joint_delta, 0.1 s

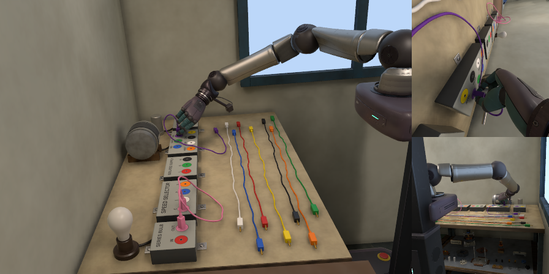R joints 61 90 60 52 -4 47 -152, 693 -287 59, 72 -9 -69, 14 99 1, 0, tips 13 37 123, 16 59 126, 7 45 63, -10 43 56, -22 41 51. Torso joints 716. Base. Camera 600 984 580, 0 -92 -40, -100 3 -8

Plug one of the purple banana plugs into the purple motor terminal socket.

R498500495498497499503501t507530485i507466482m500500500r500499500l500500500 B500500500
